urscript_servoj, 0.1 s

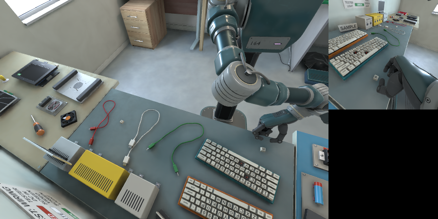R joints 83 -6 -113 102 -109 115 33, 406 67 31, 48 -2 -88, -4 -100 0, 11, tips 18 28 106, 17 65 107, 7 43 74, -10 40 66, -21 39 59. Torso joints 656. Base. Camera 727 -189 629, -55 -23 -80, -24 96 -12
servoj([1.4519, -0.1081, -1.9690, 1.7731, -1.8949, 2.0084, 0.5757])
rq_move(226)
set_thumb([0.018, 0.028, 0.106])
set_index([0.017, 0.065, 0.107])
set_middle([0.007, 0.043, 0.074])
set_ring([-0.010, 0.040, 0.066])
set_little([-0.021, 0.039, 0.059])
set_torso([0.656])
set_base([0.000, 0.000, 0.0000])

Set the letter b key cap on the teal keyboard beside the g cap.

servoj([1.4214, -0.1058, -1.9741, 1.7199, -1.9364, 2.0082, 0.5612])
set_little([-0.021, 0.040, 0.059])
